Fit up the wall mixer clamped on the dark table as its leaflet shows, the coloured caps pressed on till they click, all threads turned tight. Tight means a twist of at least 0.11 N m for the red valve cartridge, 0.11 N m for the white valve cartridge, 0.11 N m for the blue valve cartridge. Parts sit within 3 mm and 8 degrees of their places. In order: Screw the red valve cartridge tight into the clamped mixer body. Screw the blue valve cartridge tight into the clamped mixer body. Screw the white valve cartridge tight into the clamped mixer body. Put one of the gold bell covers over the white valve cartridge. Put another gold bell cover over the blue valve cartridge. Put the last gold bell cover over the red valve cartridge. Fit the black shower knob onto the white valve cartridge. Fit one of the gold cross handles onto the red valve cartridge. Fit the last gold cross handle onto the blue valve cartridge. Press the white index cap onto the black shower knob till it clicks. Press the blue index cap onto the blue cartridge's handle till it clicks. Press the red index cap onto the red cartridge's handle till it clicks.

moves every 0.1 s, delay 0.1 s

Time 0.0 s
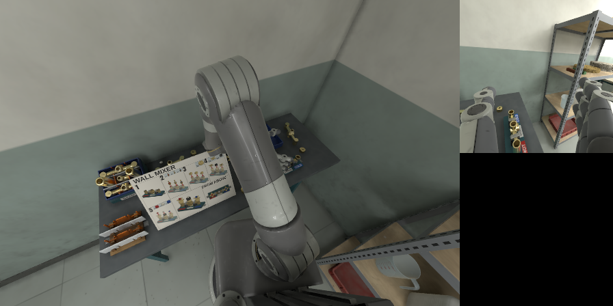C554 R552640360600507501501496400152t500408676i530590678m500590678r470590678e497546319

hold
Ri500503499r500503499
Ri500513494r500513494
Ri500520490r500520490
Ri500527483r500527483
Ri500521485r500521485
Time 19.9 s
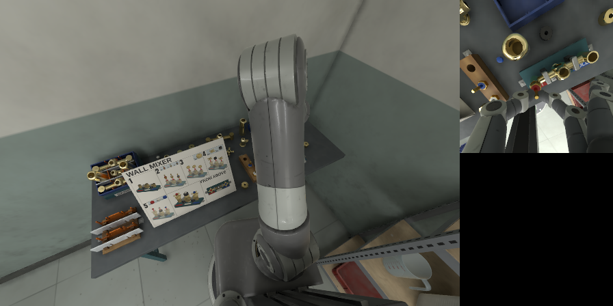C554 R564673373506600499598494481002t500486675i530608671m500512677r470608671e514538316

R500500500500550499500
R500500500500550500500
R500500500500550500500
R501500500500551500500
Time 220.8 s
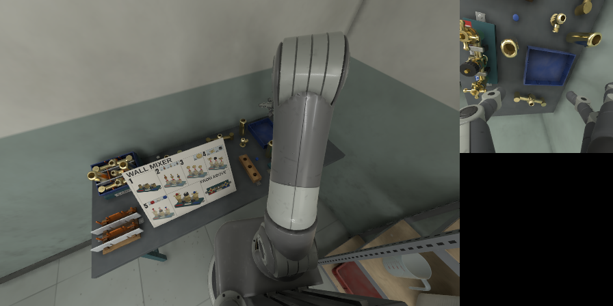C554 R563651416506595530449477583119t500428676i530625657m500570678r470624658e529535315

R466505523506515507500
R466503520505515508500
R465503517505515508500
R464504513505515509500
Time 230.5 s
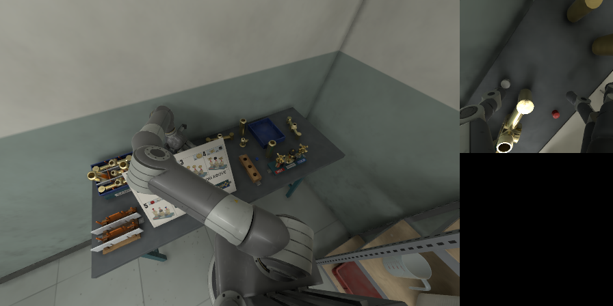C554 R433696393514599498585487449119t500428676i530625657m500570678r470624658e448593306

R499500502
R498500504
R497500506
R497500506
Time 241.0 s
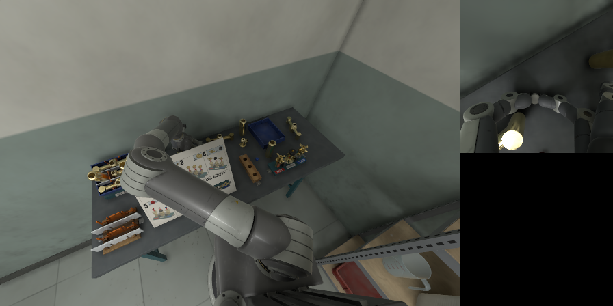C554 R437703404507597523599496485011t500480657i530619662m500514659r470617663e447590302

Rt500505498i500493505r500495504
Rt500506498i500493505m500491496r500494505
hold
R500498500t500507497i500498501m500490495r500495504
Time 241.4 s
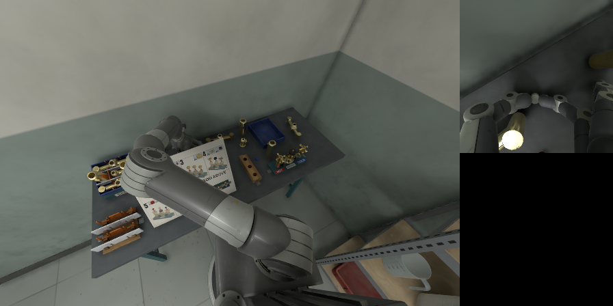C554 R436703404507597523599496485010t500480658i530610669m500514660r470617664e447590302

R499494500t500508496i500502498m500488494r500498502
R498484500501501502500r500500499
R496470501503501501500i500501499m500487493
R495459499504499499500t500509495m500486492
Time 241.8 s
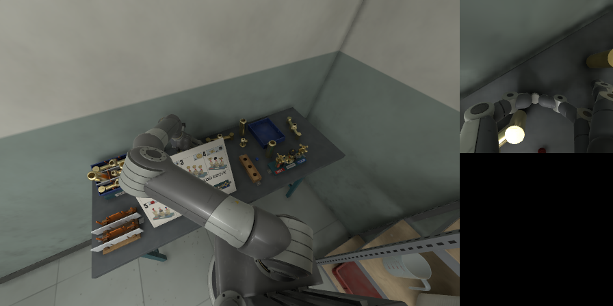C554 R436700404507597523599497485010t500480658i530609669m500514660r470612667e448588301

R497453495503497496500
R506452493501498495500t500510495i500499501m500485491
R521457492499501495500
R536467492498503496500t500511494i500498501m500483490
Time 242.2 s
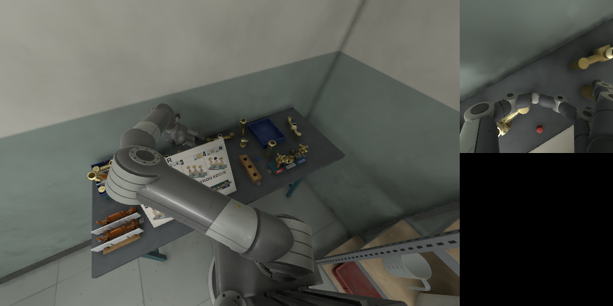C554 R436680402510596528599493487010t500480658i530609669m500514660r470609669e449578293

R545476495498502497500e511478494
R550482497497501498500t500512494i500498501m500482489r500505497e514478499
R552486498497500499500e517477504
R553487498497500500500t500512493i500498501m500480488r500503497e519476506
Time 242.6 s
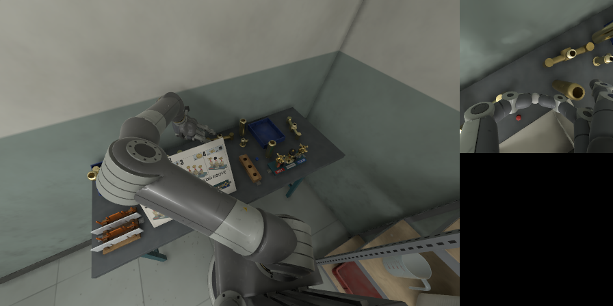C554 R454668399514596525598489485010t500480658i530606670m500514660r470610669e454567290

R554488498497500500500
R553488498t500513492i500497501m500479487r500497502
R552489498498500500500t500514492i500497501m500478486r500493505
R552489497498500500500
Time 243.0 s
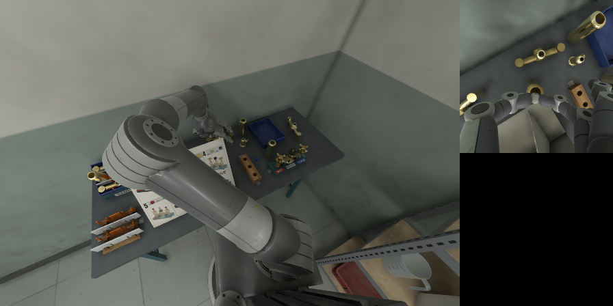C554 R477663398514597521598489486010t500480658i530604672m500514660r470612667e463556293

R553491496498500500500i500498501m500477485r500496502
R554493494t500515491i500498501m500476485
R553495493500501501500i500498502m500476484r500498501
R553496492t500516490i500498502m500475483r500495502
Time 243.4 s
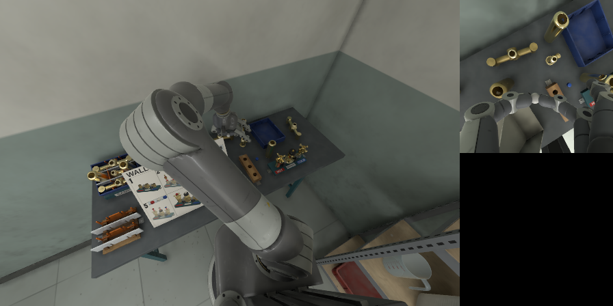C554 R501659396513597519599490486010t500480658i530601673m500514660r470605671e474547296

R553497492500500501500
R553498492500500501500t500517490i500497501m500474482r500495502
R553499491m500473482r500496502
R553499490501501501500t500518489i500497501m500473481r500496502
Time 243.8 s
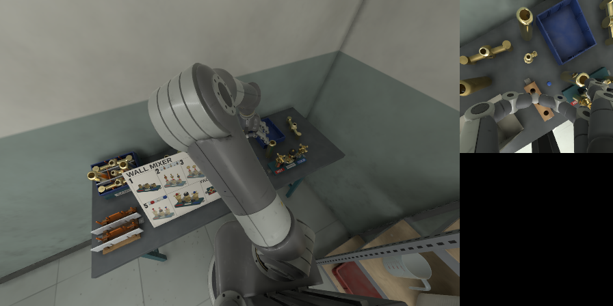C554 R524657392510597520599492486010t500480658i530599675m500514660r470600674e487540299

R553499491
R553499491501500501500
R552500491501500501500
R552501490i500498501r500498501e526496511
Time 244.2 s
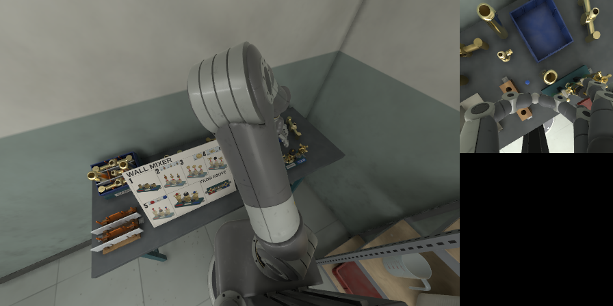C554 R548657388509597521599494486010t500481659i530596675m500514660r470596675e501534302

R553502490501500500500e525498513
R551507491501500501500e526500515
R547512492
R537517494
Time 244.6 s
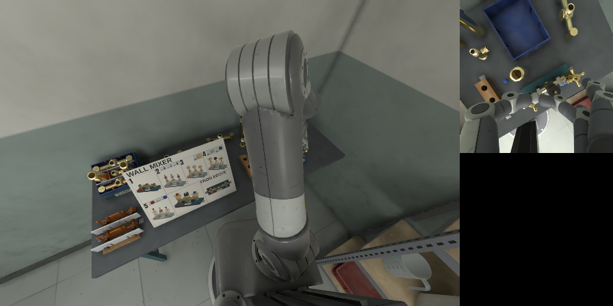C554 R571659383507597522599496486010t500481659i530595676m500514660r470595676e513533308

R522520497501500500500
R509518498
R503512499
R501507500
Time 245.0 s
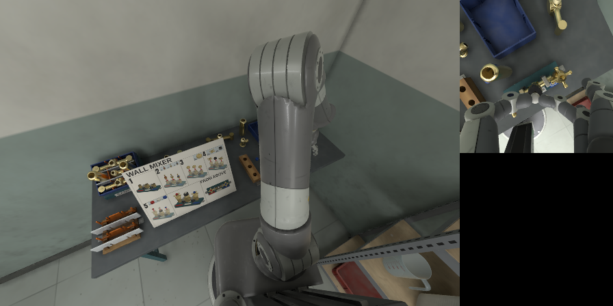C554 R582667381506597523599497486010t500481659i530595676m500514660r470595676e520536315

R500503500
hold
hold
R500500500
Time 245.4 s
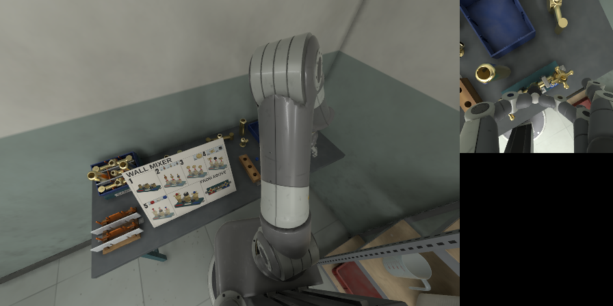C554 R582669381507597523599497486010t500481659i530595676m500514660r470595676e521537316

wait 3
R500501500
R500504499
R500505499
R499505500
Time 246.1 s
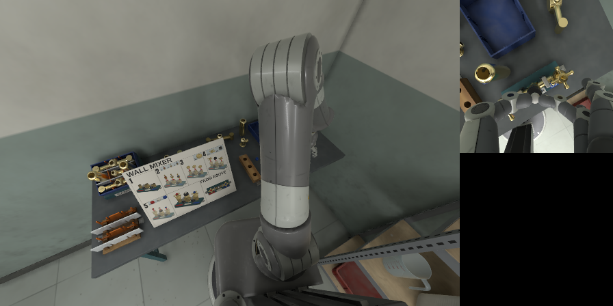C554 R582670381507597523599497486010t500481659i530595676m500514660r470595676e521537317

R499505500
R500506500
R501505500
hold
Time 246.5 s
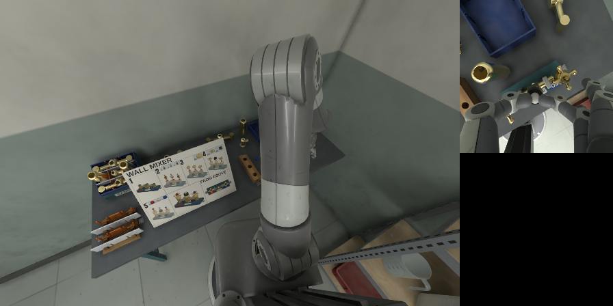C554 R582672381507597523599497486010t500481659i530595676m500514660r470595676e522538318

hold
R500500500
hold
R500501500
R500504500
R500507500
R500510500499500501500
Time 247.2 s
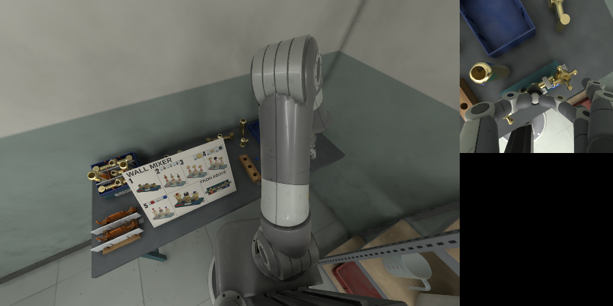C554 R582673381507597523599497486010t500481658i530595676m500514660r470595676e522538319

R500512500
R500513500
R500512500
hold
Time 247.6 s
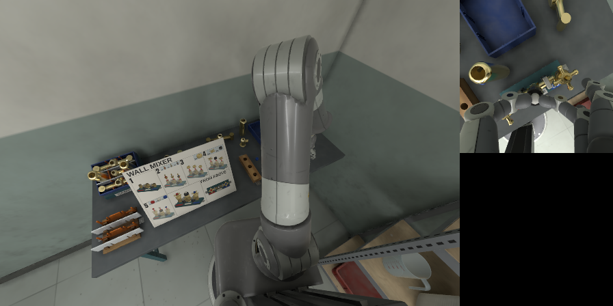C554 R582673382506597523599498486011t500480657i530595676m500514659r470595676e523539320

hold
R500508500
R500504500
R500501500
R500499500
R500498500
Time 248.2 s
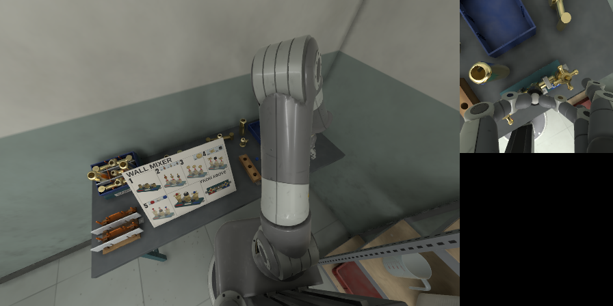C554 R582673381506597523599498486010t500480658i530595676m500514659r470595676e522538319

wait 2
R500498500t500514492m500479487
R500497500t500505497m500492496
Rt500499500m500501500
R500497500t500497500m500502500
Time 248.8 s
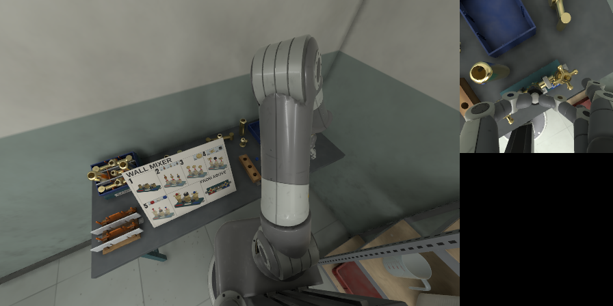C554 R582672381506597522599497486010t500481659i530595676m500514661r470595676e522538319

Rt500496500m500504500
R500500500t500494500i500505497m500507500r500505497
Rt500494500i500516491m500509500r500516491
Rt500496499i500520488r500517491
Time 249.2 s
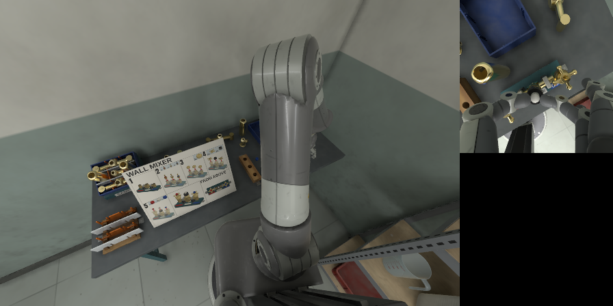C554 R582672381506597523599497486017t500477659i530595676m500518661r470596676e522538318

Ri500517489r500520487
Ri500512492r500515489
R500500500i500508494r500511492
R500496500i500507495r500506495
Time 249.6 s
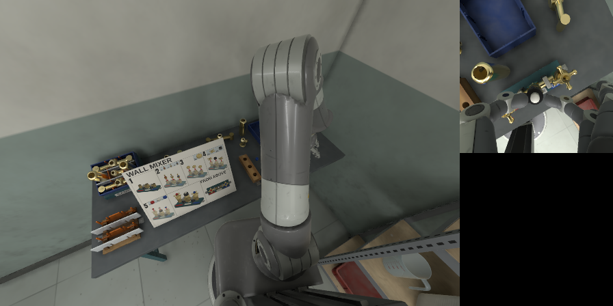C554 R582672381506597523599497486027t500473657i530617663m500524661r470618662e522538318

R500491500i500505496
R497482500500502500500r500501499
R493475500500505500500
R483481500499510500500
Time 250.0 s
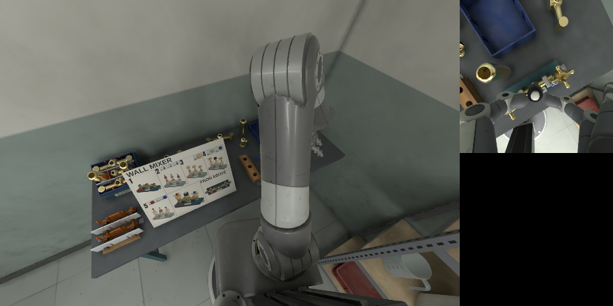C554 R582667381506597522599497484028t500473657i530624658m500524661r470624657e520536316

R475492499498515500500
R471502500497517499500e461510499
R470507500498517499500e459514503
R470510500499517499500
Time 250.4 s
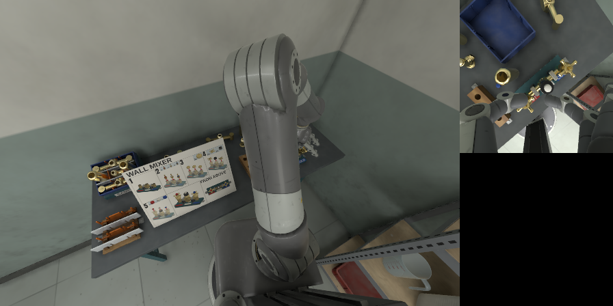C554 R572663381511598519593497465028t500473658i530624657m500524661r470624657e508537312

R471511499499518499500
R472512499499518499500
R471514500499517499500
R472515500500517499500
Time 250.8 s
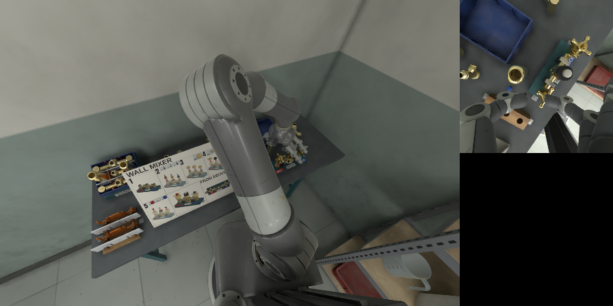C554 R559667381517598514580495440028t500473658i530624657m500524661r470624657e490545312

R473516500500517498500
R473520501500517498500
R474524502501517498500
R477529503501516499500
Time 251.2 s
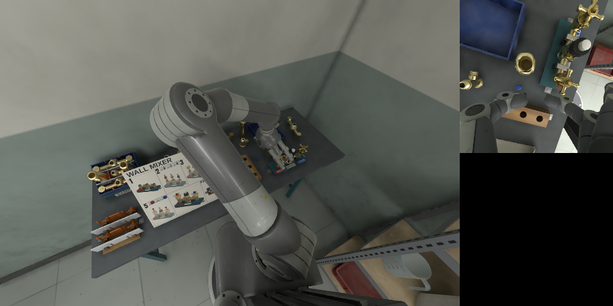C554 R547675381522597508561493421028t500473658i530624657m500524661r470624657e474557313

R480532504500514499500
R487529506500509499500
R492523506500505500500
R497515504
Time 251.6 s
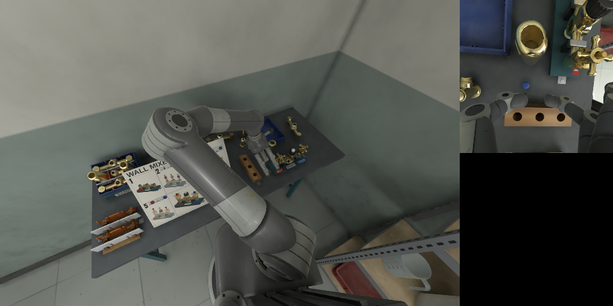C554 R539688383526596504543492410028t500473658i530624657m500524661r470624657e464573316

R500509503
R500504502500500500500
hold
hold
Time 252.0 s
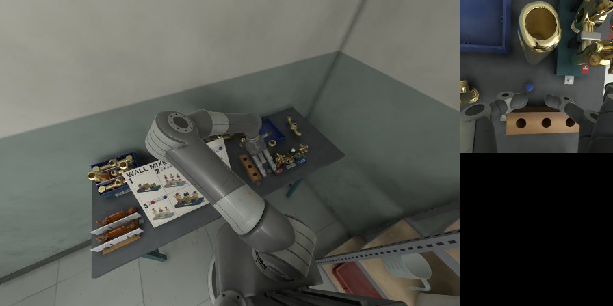C554 R538693384526597503541492409028t500473658i530624657m500524661r470624657e463576318

R500500500
hold
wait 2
R501502501
R501505502499499500500
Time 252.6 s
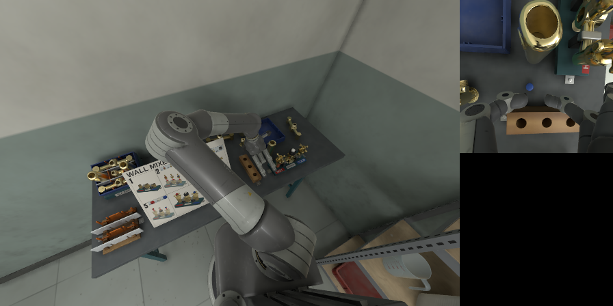C554 R538693384526597503541492409028t500473658i530624657m500524661r470624657e463576318

R502510505499498500500
R503514507499498501500
R503516508499498501500
R503517507499498501500
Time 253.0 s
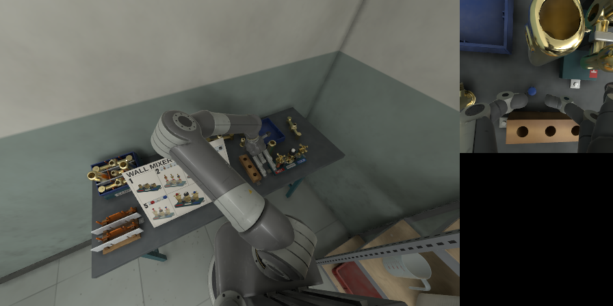C554 R539698387525597502544490410028t500473658i530624657m500524661r470624657e464579322

R502513505500498500500
R501509502
hold
R500502500
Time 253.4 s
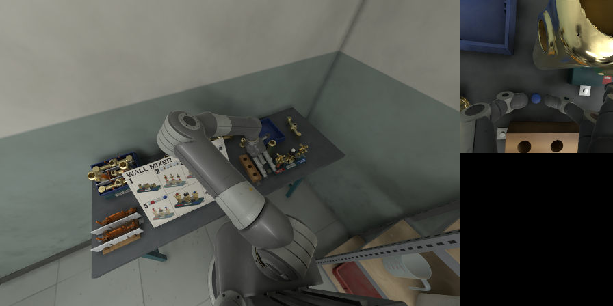C554 R539703388525597502545490411028t500473658i530624657m500524661r470624657e466583326

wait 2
Rt500504501m500495500
Rt500505501m500494500
hold
Rt500504500m500494499
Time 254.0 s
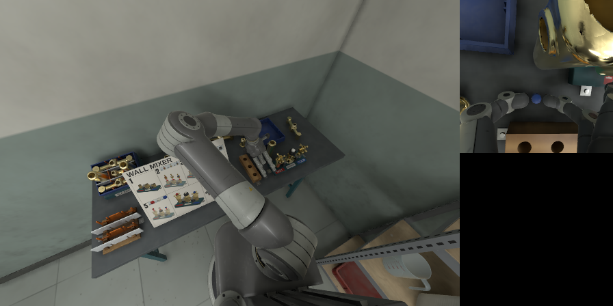C554 R539703389525597502545490411022t500476658i530624657m500521661r470624657e466583326

Rt500503500m500494499
Rt500503500m500495500
Rt500503500m500495500
Rt500500499i500499501m500498498r500499501
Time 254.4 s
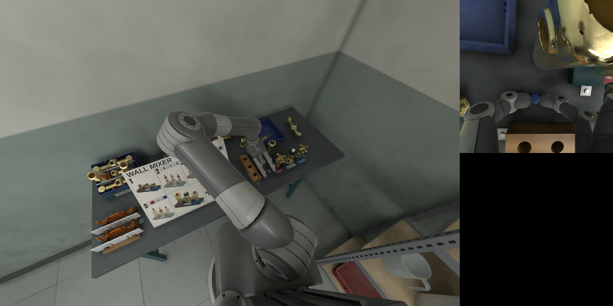C554 R539703388525597502545490411012t500479658i530624657m500515660r470624657e466583326

Rt500502498i500494505m500494496r500493506
Rt500504497i500493506m500492495
Ri500492506r500492506
Rt500506497i500492506m500491496r500492506
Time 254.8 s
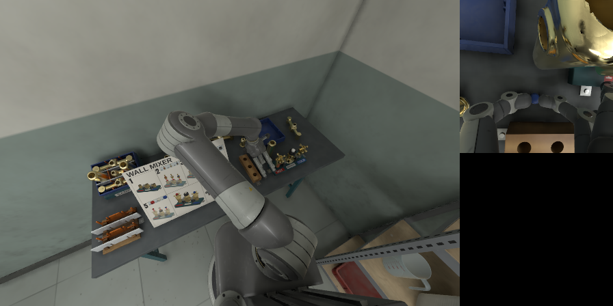C554 R539704388525597502545490411011t500479657i530619662m500513659r470619662e466583326

Rt500504499i500492506m500494498r500492506
Ri500492505r500492505
Rt500505498i500492505r500492505
Rt500507497i500492505m500490495r500492505
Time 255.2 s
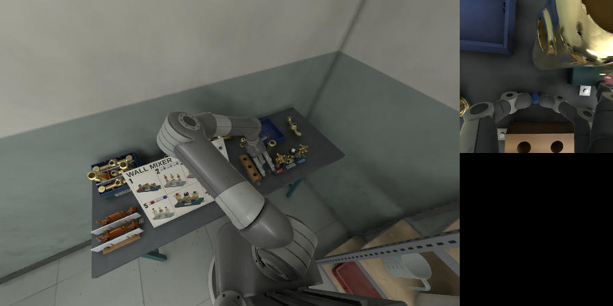C554 R539703388525597502545490411010t500480658i530613666m500513660r470609669e466583326

R499498501t500512494i500492505m500483490r500492505
R499495501t500517490i500492505m500475483
R499489500501502500500i500492505m500474483r500494503
R498483497501503500500i500492505m500475484r500495502
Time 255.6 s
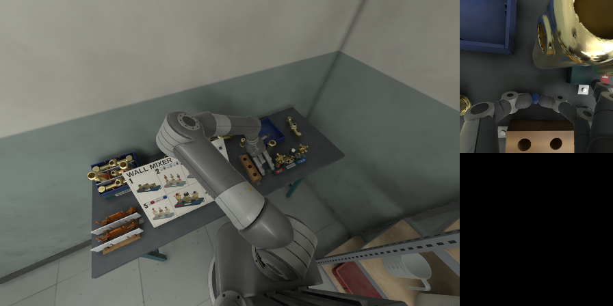C554 R539702388526597501545489411010t500480658i530607670m500514660r470602673e465582325

R497476494501505500500t500513492i500492504m500480488r500494503
R497470491501506499500t500510495i500491504m500485492r500492504
R502463487501506498500i500493503r500494503
R510459485501504498500t500512493i500495502m500483490r500497501
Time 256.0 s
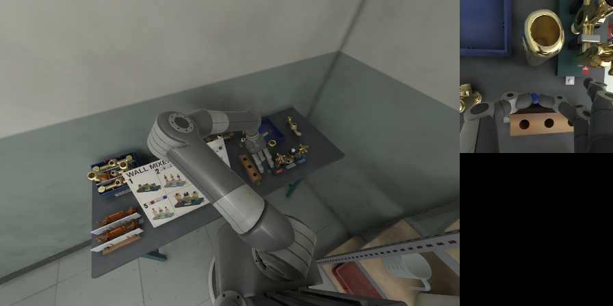C554 R538690385527596501538491408010t500480658i530596675m500513660r470594677e463577319

R524460486500498500500t500513492i500498501m500480488r500500499
R536464490499490501500t500515491m500478486
R543472497499485501500t500516490i500501500m500475484r500502499
R544479502499483501500t500518489m500473482
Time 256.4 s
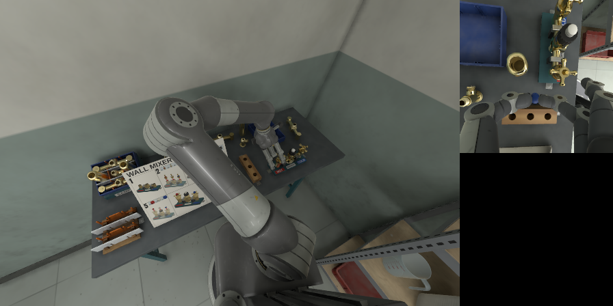C554 R550673380526596504545491411010t500480658i530594677m500513660r470593677e468564314

R544484505499482501500
R544486508499481500500
R544488509500481500500
R544490509500482500500
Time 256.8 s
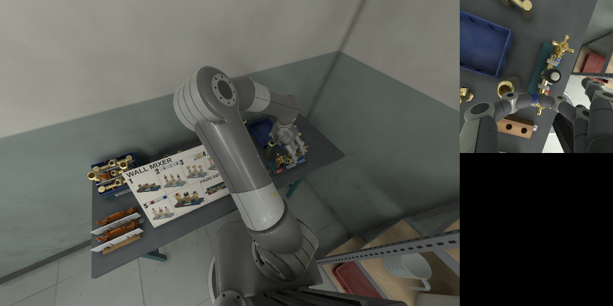C554 R569666382523597510569491428010t500480658i530595676m500513660r470594676e487551318

R545491509500482500500
R545493509500482500500
R543497509500482500500
R538503509500483499500
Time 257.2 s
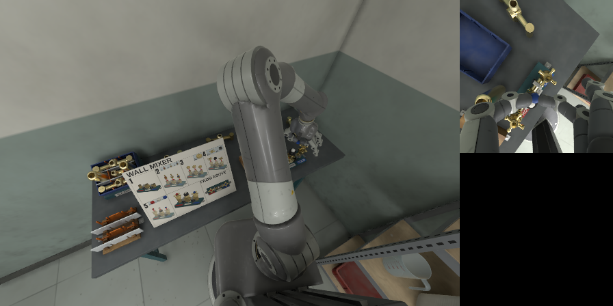C554 R589663386519597515586491450010t500480658i530595676m500513660r470594676e507544323

R526513506501488499500
R514519503501492500500
R505516501
R501511501500499499500
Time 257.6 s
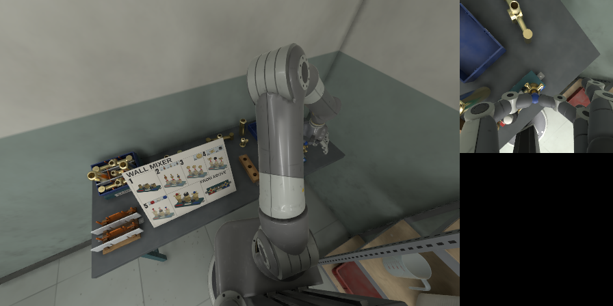C554 R599669389516597518593491465010t500480658i530595676m500513660r470594676e522545328

R499506500t500517489i500499500m500475483
Rt500513492i500497501m500480488r500497501
Rt500510494i500495502m500485491r500495502
R500500500t500509495i500498501m500487493r500497501
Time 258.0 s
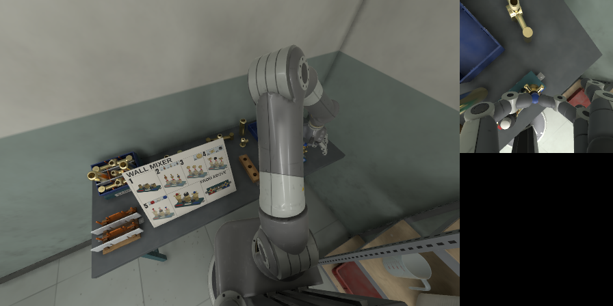C554 R599671389517597518593490466010t500480658i530593677m500513660r470593677e523546329

Ri500501500r500501500
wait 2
R500501500
R500503500i500501499r500501499
R500505499
R500506499
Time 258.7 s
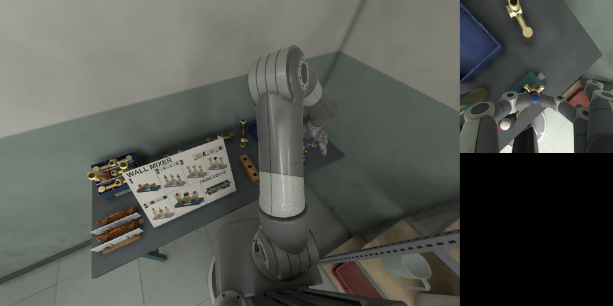C554 R599672389517597518593490466010t500480658i530593677m500513660r470593677e523546329

R500505500
R500505500
R500505500t500511494i500501500m500484491
Rt500510494i500499500m500485491r500499501
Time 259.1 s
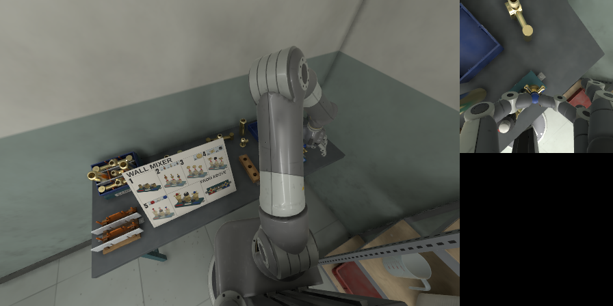C554 R599674389517597518593490465010t500480658i530594676m500513660r470594676e523547331

Ri500499500m500485492r500500501
Rt500509495m500486493
Rt500511494i500501500m500484491
R501502500t500513492m500480488
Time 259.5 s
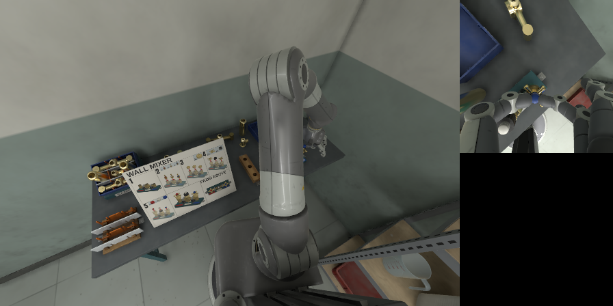C554 R599674389517597518593490466010t500480658i530593676m500513660r470594677e523547331

R501505500t500515491m500478486r500500499
R500508500t500516490m500475484
R500511500500500500500t500518489m500473482
R501513500r500501500
